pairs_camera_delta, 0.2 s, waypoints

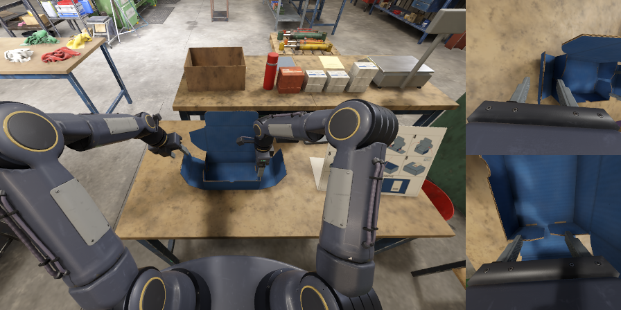R 113 45 809, 0 64 77, -1 -77 64, 82. L -218 -5 763, 29 38 88, 95 -20 -22, 51. Base. Head 0 50. Camera 738, 0 -64 -77

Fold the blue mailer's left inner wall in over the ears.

R: position x=+0 y=+6 z=+6 rotation rx=-0.4 ry=+0.1 rz=+0.0 grip=+1 | L: position x=-37 y=+7 z=+23 rotation rx=+6.0 ry=+3.2 rz=-5.8 | base forward=+0 left=+0 turn_left=+0.0
